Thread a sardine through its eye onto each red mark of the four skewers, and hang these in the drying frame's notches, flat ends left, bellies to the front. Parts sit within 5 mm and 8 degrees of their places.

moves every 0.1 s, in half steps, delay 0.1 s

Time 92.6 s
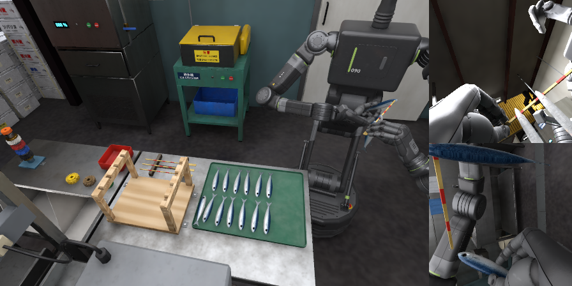C543 R656659454587469539549567444008t517531624i515563625m507545562r490543556l478542551e558679511 L623644404432518571506598481000t515459625i521445625m505446625r488448621l473449610e708662416

R503486488t500509498i501490497
R502492496
R502496500
hold
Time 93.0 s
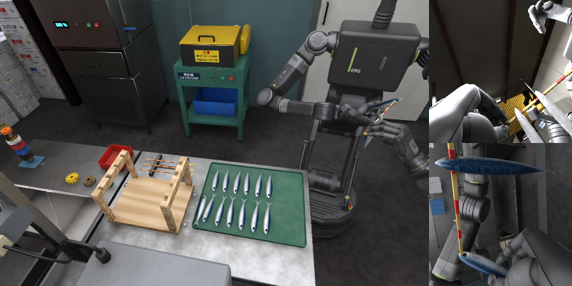C543 R656657452587469539549567444008t517531624i515563625m507545562r490543556l478542551e558679509 L623644404432518571506598481000t515459625i521445625m505446625r488448621l473449610e708662416

hold
R496496500
R490494501
R488492501
R488492501
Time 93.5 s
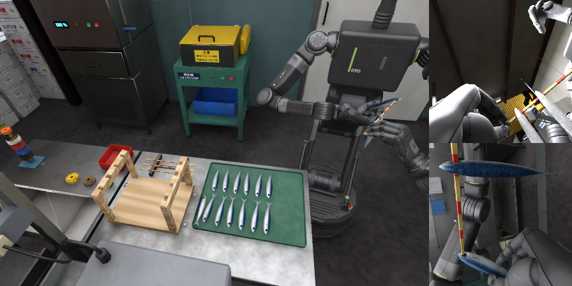C543 R655656452587469539549567444008t517531624i515563625m507545562r490543556l478542551e557678509 L623644404432518571506598481000t515459625i521445625m505446625r488448621l473449610e708662416

R488494497
R489496493
R491498491
R491498491
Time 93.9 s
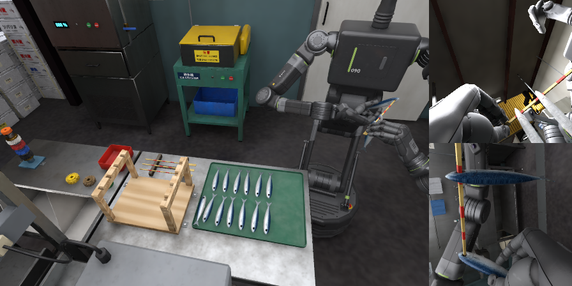C543 R652656451587469539549567444008t517531624i515563625m507545562r490543556l478542551e557677509 L623644404432518571506598481000t515459625i521445625m505446625r488448621l473449610e708662416

hold
R498498500
hold
hold
R498498498t499509497 L502498502
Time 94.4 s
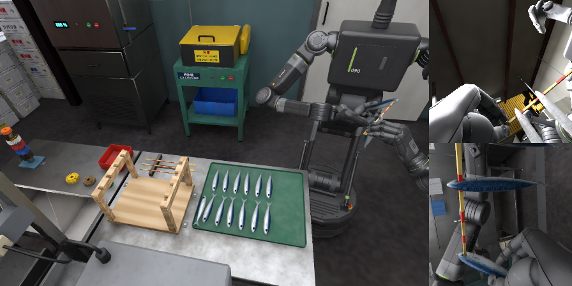C543 R651656450587469539549567444008t517531624i515563625m507545562r490543556l478542551e556677509 L623644404432518571506598481000t515459625i521445625m505446625r488448621l473449610e708662416

R491500493
R482500484
R475500477502500498500
R466498467
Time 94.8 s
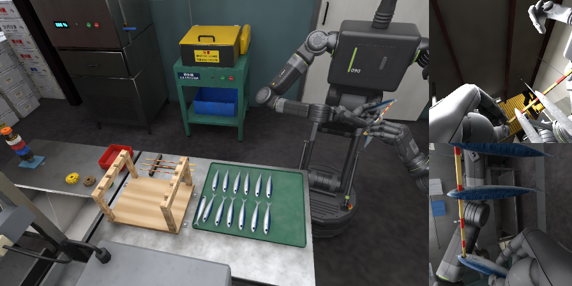C543 R648656447587469539549567444008t516531624i515563625m507545562r490543556l478542551e556677508 L623644404432518571506598481000t515459625i521445625m505446625r488448621l473449610e708662416

R460498464504500498500
R457498460504502498500
R457500460504502496500
R462500464
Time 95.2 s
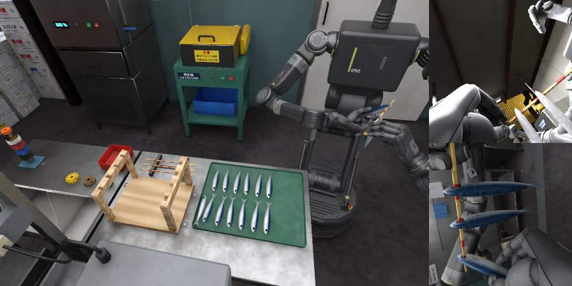C543 R639656439586466537550567445008t516531624i515563625m507545562r490543556l478542551e556675506 L623644404432518571506598481000t515459625i521445625m505446625r488448621l473449610e708662416

R469500473502500498500
R480498480
R487498487
hold
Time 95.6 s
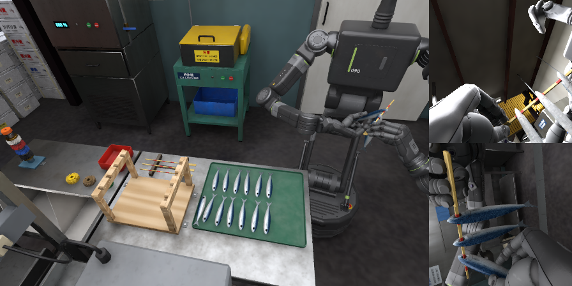C543 R634656434586465537551567446008t516531624i515563625m507545562r490543556l478542551e556675503 L623644404432518571506598481000t515459625i521445625m505446625r488448621l473449610e708662416

hold
hold
Rt500507499i501492498
Rt500502499i500497499
Rt500499500i500501500
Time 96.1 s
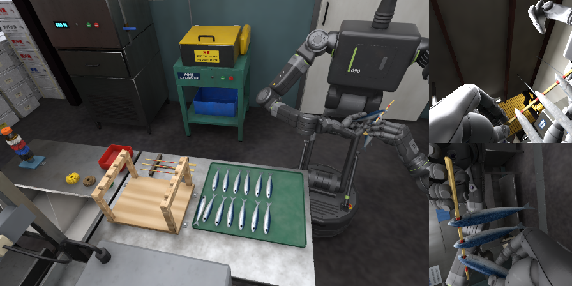C543 R634656434586465537551567446008t516531624i515563625m507545562r490543556l478542551e556675503 L623644404432518571506598481000t515459625i521445625m505446625r488448621l473449610e708662416

R502506502t500499500
R502516502t500499500i500502500
R502534502t500498500i500502500
R500552502t500496500i500504500 Lm500506497
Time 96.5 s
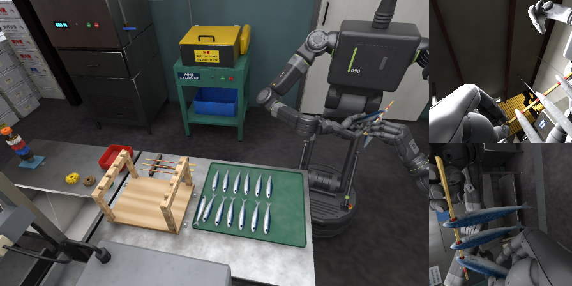C543 R634660434586465537551567446011t516529624i515565625m507545562r490543556l478542551e557676504 L623644404432518571506598481000t515459625i521446625m505446625r488448621l473449610e708662416

R498568500t500497500i500503500
R496574500500502502500
R483568496503506512500m500499504r500499502l500499501e495502511
R467560490504512522500t500499500m500498507r500497504l501498505e477486513
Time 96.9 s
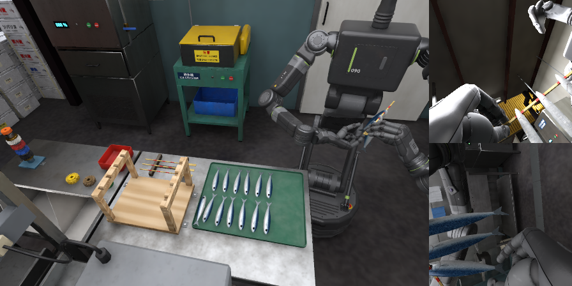C543 R633674433587466535548569446016t516526624i515568625m507545563r490543556l478542551e559679507 L623644404432518571506598481000t515459625i521446625m505446625r488448621l473449610e708662416

R446544480508520535500m499499508r500499505l500499504
R431534475511526543500m499499507r500499503l501498504
R421526472512530551500r500500502l500499504
R418524471512530553500m500500502r500500502l501499504
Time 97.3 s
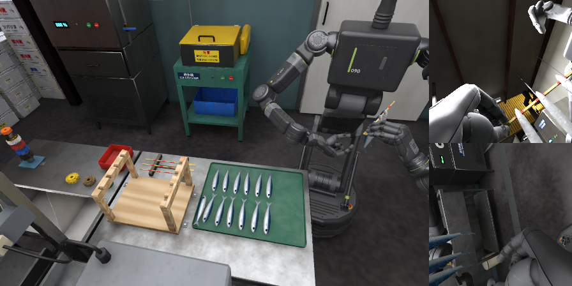C543 R620683428598490519518582446016t515525624i515569625m506543572r490541561l479539556e550671510 L623644404432518571506598481000t515459625i521446625m505446625r488448621l473449610e708662416

R419522473510532553500m500501502r500500502
R419522475510532553500r500500502
R417522477510534551500r500500502l500500501
R417522477510534551500m500500501r500500502
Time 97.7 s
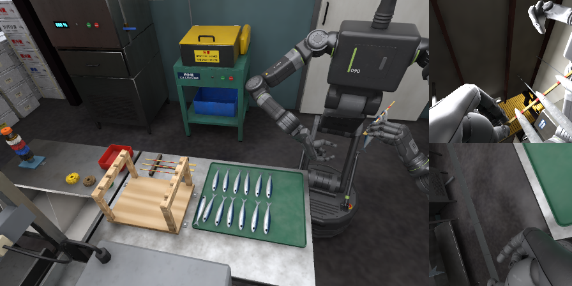C543 R603689422597525498477585453016t515525624i515569625m506544573r490541563l479539559e542660512 L623644404432518571506598481000t515459625i521446625m505446625r488448621l473449610e708662416

R417524479510536551500r500500502
R419524479510536553500
R421526480508536551500r500499501
R422524482506536552500
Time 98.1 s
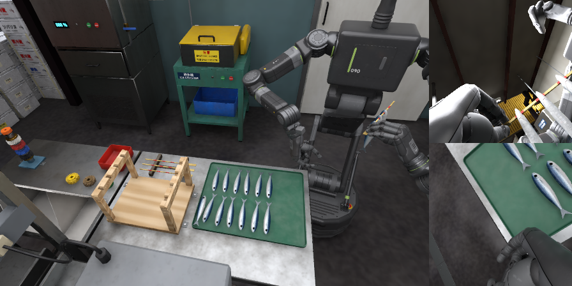C543 R585696417579558478439573469016t515525624i515569625m506543574r490541565l479539559e539654511 L622644404432518571506598481000t515459625i521446625m505446625r488448621l473449610e708662416

R422526486506536552500
R424526488506538552500
R426526490504538552500
R427528492504538552500
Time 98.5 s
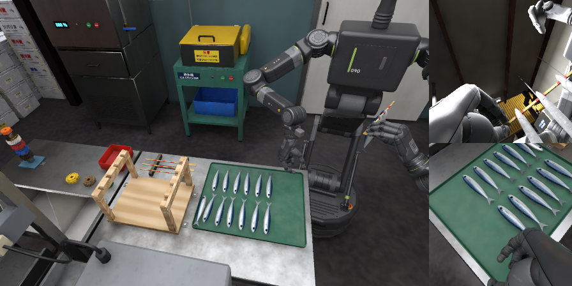C543 R568702414547581465412547490016t515525624i515569625m506543574r490540566l479539559e540653507 L622644404432518571506598481000t515459625i521446625m505446625r488448621l473449610e708662416

R427528494502538552500e516506466
R429528496501538550500e518508464
R437524499501534546500
R448522502500528540500
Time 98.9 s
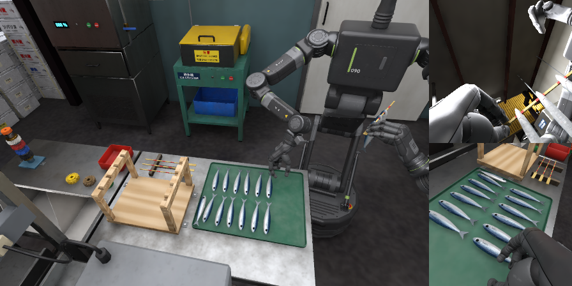C543 R552708413508591459402515515016t515525624i515569625m506543574r490540566l479539559e543654501 L622644404432518571506598481000t515459625i521446625m505446625r488448621l473449610e708662416

R464516502499520530500
R480510502500514520500
R492504503
R498500502
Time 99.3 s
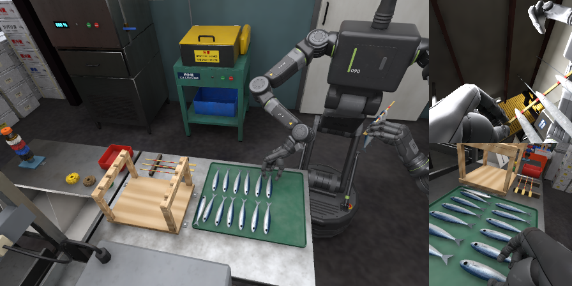C543 R546710413490591459403500525016t515525624i515569625m506543574r490540566l479539559e545656498 L623644404432518571506598481000t515459625i521446625m505446625r488448621l473449610e708662416

hold
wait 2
R502508502
R502518502
R502530502
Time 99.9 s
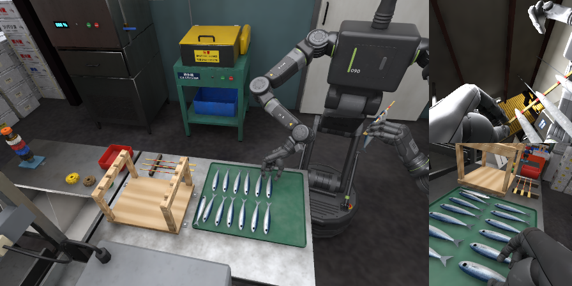C543 R545712413490591459403500525016t515525624i515569625m506543574r490540566l479539559e546657498 L623644404432518571506598481000t515459625i521446625m505446625r488448621l473449610e708662416

R500536502
R500530502
R502520502t500503500i500497500
R502508502t500505500i500495500
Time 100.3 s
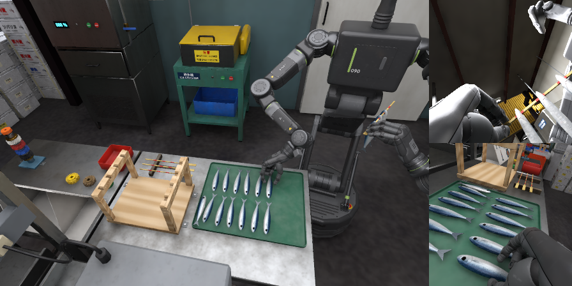C543 R545718413490591459403500525016t515525624i515569625m506543574r490540566l479539559e547660498 L623644404432518571506598481000t515459625i521446625m505446625r488448621l473449610e708662416

Ri500495500
Rt499505500i500494500
Rt499504500i500494500
Rt499502500i500493500
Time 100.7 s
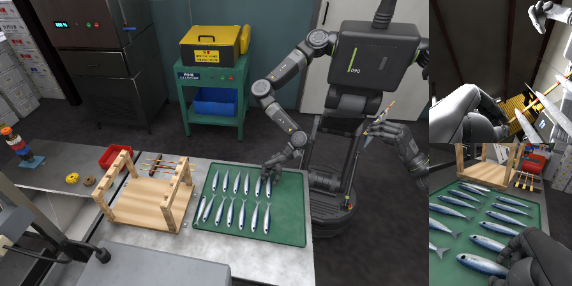C543 R545718413489591459403500525010t516530625i515565626m506543574r490540566l479539559e547660498 L623644404432518571506598481000t515459625i521446625m505446625r488448621l473449610e708662416

R504502502500500500500t500507498i501491497m500500499
Rt501516495i502483494m500500497r500500497l501500498
Rt502523491i504477490
R502496502t502522492i504479491m500500497r500500497l501501497
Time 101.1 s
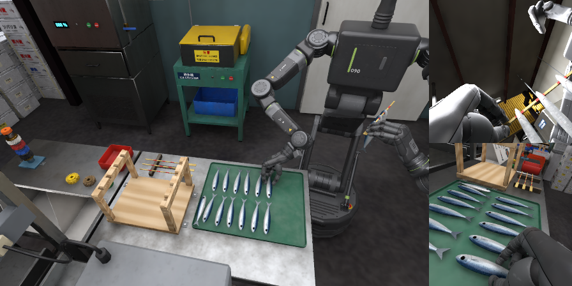C543 R545719413489590459403500525007t516531624i515562626m506544572r490540564l479539558e547660498 L623644404432518571506598481000t515459625i521446625m505446625r488448621l473449610e708662416

R502488502t502523492i504478491m500500497r500500497l501500497
R508474503500496496500t501519494i503481493m500500497r500500497e490484503
R519462508499492490500t501512496i502488496m500500497r500500497l500500498e483478510
R536456514500484480500t501510497i502490497m500500497r500500497l500500498 Lt501475488i499515493
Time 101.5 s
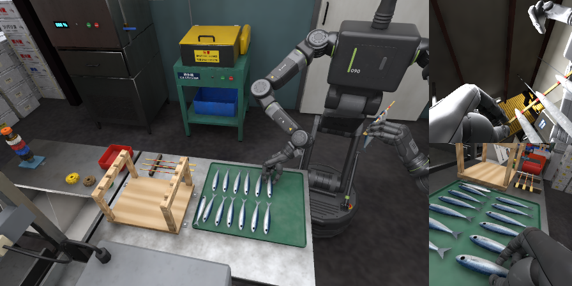C543 R546716413492591459403502523006t515531624i515561625m506544569r490540561l480539555e546658499 L622644404432518571506598481000t515459625i521446625m505446625r488448621l473449610e708662416

R553454520501476470500m500500497l500500498
R569456527500470462500t501512497i501489497m500500497r500501498l500501498
R582460531497466456500t501515496i501486496m500500497
R588460537497462452500t501517495i502484495r499501498l500501499
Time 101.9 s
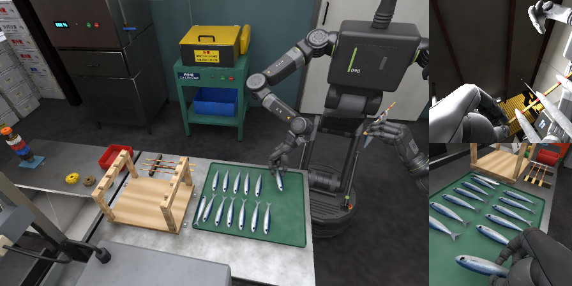C543 R558708417518589459403523507007t515531624i515562626m506544565r491540558l479540553e540654507 L623644404432518571506598481000t515459624i522446625m505446625r488447621l473449610e708662416

R591460538497460452500t502518494i503481493m500501498r499501499l500501499
R593460540497460452500t502520493i504479492e479480547
R597458542497460452500t502522492i504477491r500502499l500501499e482480540
R595458544495462452500t503522492l500501499
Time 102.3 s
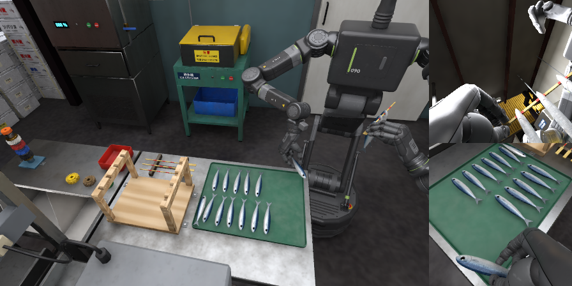C543 R578700424555577466417552482007t515532624i516562626m507545563r490541557l478541552e536651516 L622644404432518571506598481000t515459624i522446625m505446625r488447621l473449610e708662416

R597458546495462452500
R598458548495462452500
R600456548495462452500
R602458547493462451500
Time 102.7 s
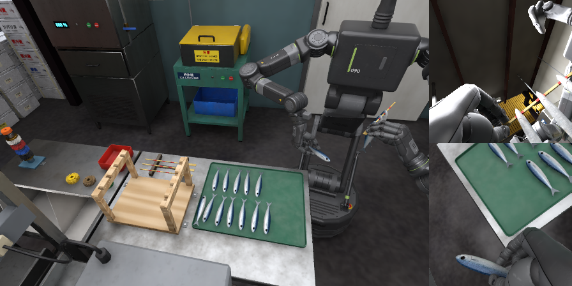C543 R598691434583553482444573461006t516532624i515562626m507545563r490543556l478542551e535650522 L622644404432518571506598481000t515459624i522446625m505446625r488447621l473449610e708662416

R604458547493462451500
R602456547493464451500
R604456547493464451500
R604456547493464451500
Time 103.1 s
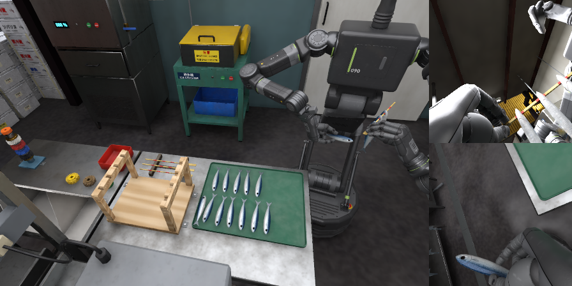C543 R619681444597523503482583448006t516532624i515562626m507545563r490543556l478542551e537655524 L622644404432518571506598481000t515459624i522446625m505446625r488447621l473449610e708662416

R604456547491464451500
R602456547491466451500
R599456546491468451500
R590456536493472454500
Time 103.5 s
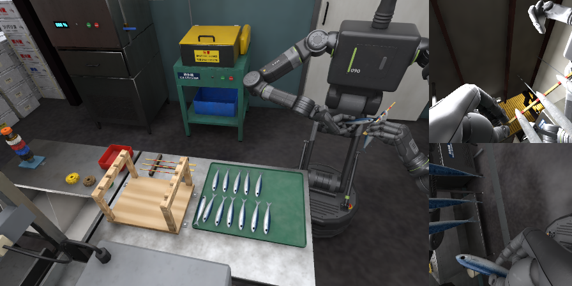C543 R639672453596491526523579443006t516532624i515562626m507545563r490543556l478542551e544667520 L623644404432518571506598481000t515459624i522446625m505446625r488447621l473449610e708662416

R577456526494476462500
R557458508495484474500t501518494i503481493
R539460492497490486500t501512497i502487496r500501499
R522466482t501509498i502489497
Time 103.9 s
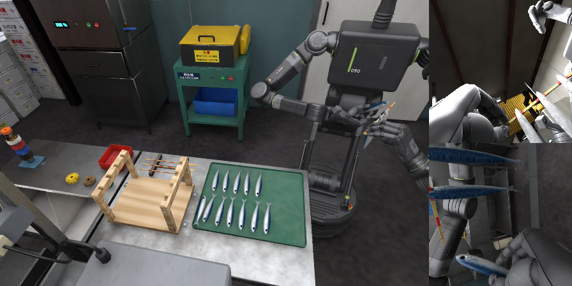C543 R653662457587471540548568445006t516532624i515562626m507545563r490543556l478542551e553675513 L623644404432518571506598481000t515459624i522446625m505446625r488447621l473449610e708662416

R512470481500498498500
R506480483t501511497
R505486489
Lt502475489i498514494m500507496
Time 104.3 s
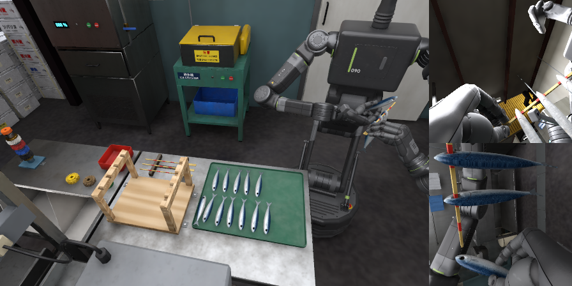C543 R655657453586469542550567445008t516531625i516562626m507545563r490544555l478542551e554674508 L623644404432518571506598481000t515459624i522446625m505446625r488447621l473449610e708662416

hold
R500498502
hold
hold
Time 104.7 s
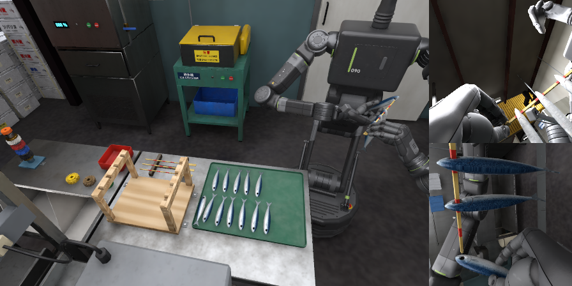C543 R655657453586469541550567445008t516531624i516562626m507545563r490544555l478542551e554674507 L623644404432518571506598481000t515459624i520445625m505446624r488448621l473449610e708662416

R500496500502500502500
R500496498506500503500
R498496496509500505500
R498498496509500507500
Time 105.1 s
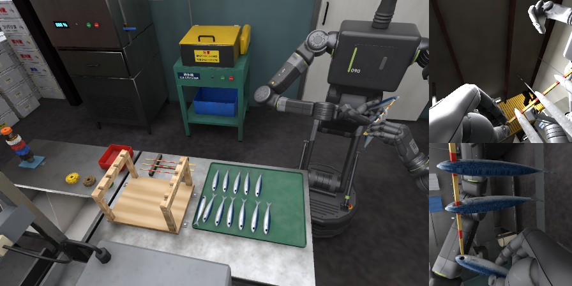C543 R655657452586470540549570448008t516531624i516562626m507545563r490544555l478542551e553673506 L623644404432518571506598481000t515459624i520445625m505446624r488448621l473449610e708662416

R493498495e491484489
R491498493
R491498491
R491498493
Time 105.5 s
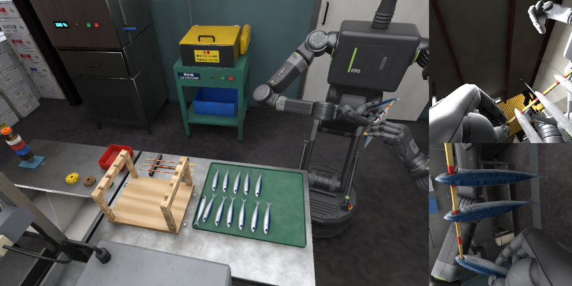C543 R653657450587470540547572450008t516531624i516562626m507545563r490544555l478542551e552671505 L623644404432518571506598481000t515459624i520445625m505446624r488448621l473449610e708662416

R496496496
hold
hold
hold
R505498508
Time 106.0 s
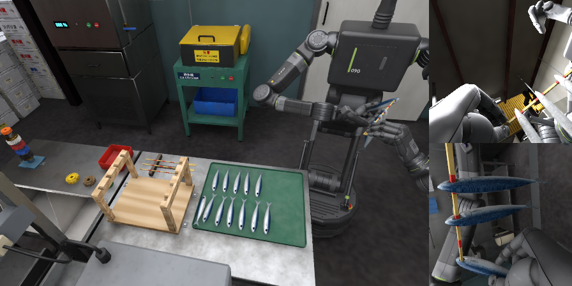C543 R652656450587471540548572449008t516531624i516562626m507545563r490544555l478542551e552671505 L623644404432518571506598481000t515459624i520445625m505446624r488448621l473449610e708662416

R509498511
R514498515
R514498515
hold
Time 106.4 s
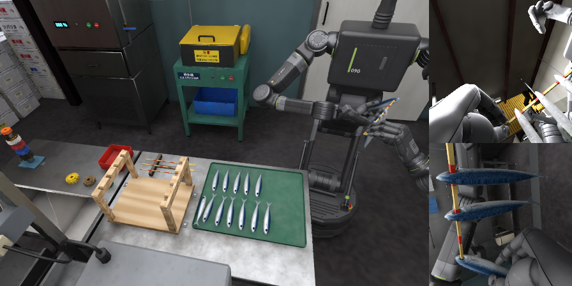C543 R654656452587470540548572449008t516531624i516562626m507545563r490544555l478542551e552671505 L623644404432518571506598481000t515459624i520445625m505446624r488448621l473449610e708662416

hold
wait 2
R498498500
R494498497
R491498495
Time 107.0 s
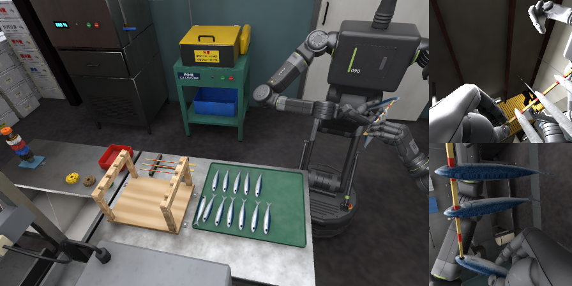C543 R654656452587470540548572450008t516531624i516562626m507545563r490544555l478542551e552671506 L623644404432518571506598481000t515459624i520445625m505446624r488448621l473449610e708662416

R489498493
R491498491
hold
hold
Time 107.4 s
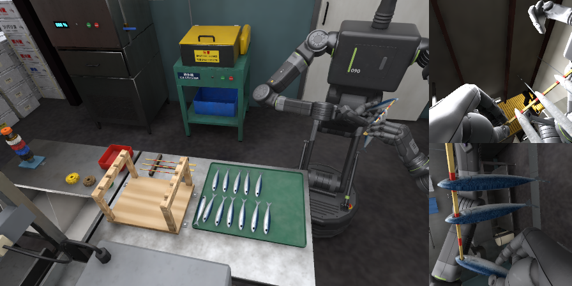C543 R652656450587470540548572449008t516531624i516562626m507545563r490544555l478542551e552671505 L623644404432518571506598481000t515459624i520445625m505446624r488448621l473449610e708662416

R500498502
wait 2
R498498500
R495498494
R489498489
R482500482
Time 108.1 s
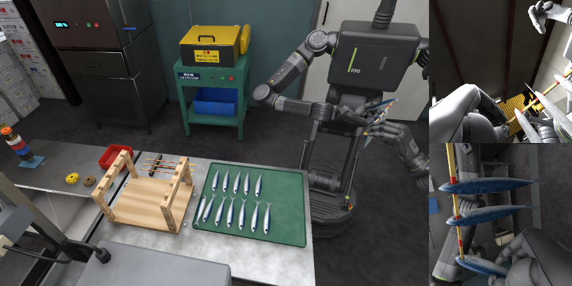C543 R651656449587470540548572449008t516531624i516562626m507545563r490544555l478542551e552671505 L623644404432518571506598481000t515459624i520445625m505446624r488448621l473449610e708662416

R473500477502500498500
R471498473
R471498475
R476498479
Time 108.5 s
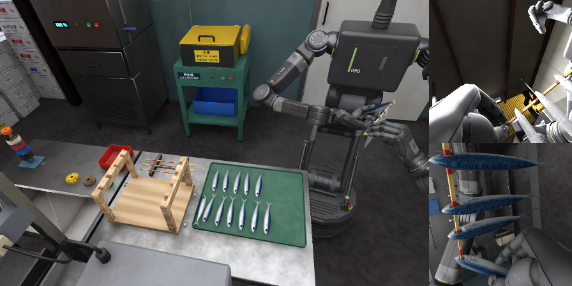C543 R646656444587469539548572450008t516531624i516562626m507545563r490544555l478542551e552670504 L623644404432518571506598481000t515459624i520445625m505446624r488448621l473449610e708662416

R484498486500502500500
R491498491
hold
hold
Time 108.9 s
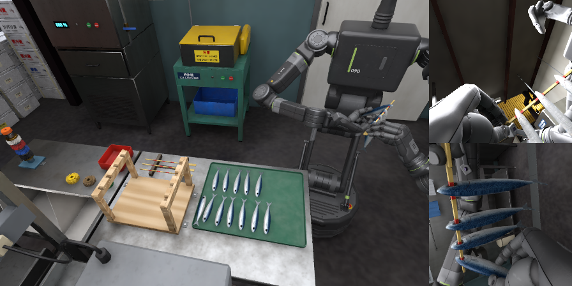C543 R642656441587469539548572450008t516531624i516562626m507545563r490544555l478542551e552670504 L623644404432518571506598481000t515459624i520445625m505446624r488448621l473449610e708662416

hold
Rt501506499i501495499
Rt499500500i500499500
R502502502t500499500i500501500
R502510502t500498500i500501500
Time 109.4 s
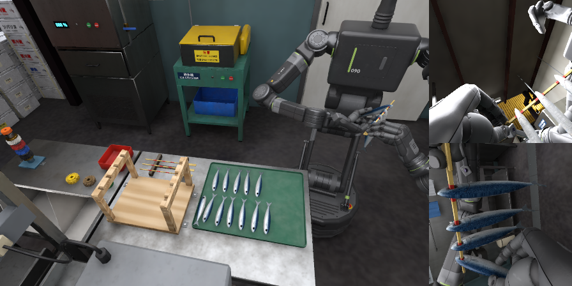C543 R642657441587469539548572450010t515529625i516563626m507545563r490544555l478542551e552670504 L623644404432518571506598481000t515459624i520445625m505446624r488448621l473449610e708662416

R500526502t501498500i500502500
R500544502t501497500i500502500
R500558502t500495499i500505499m500498503r500498504l500499503
R498568502t499497499i499504499m500497505r500499503
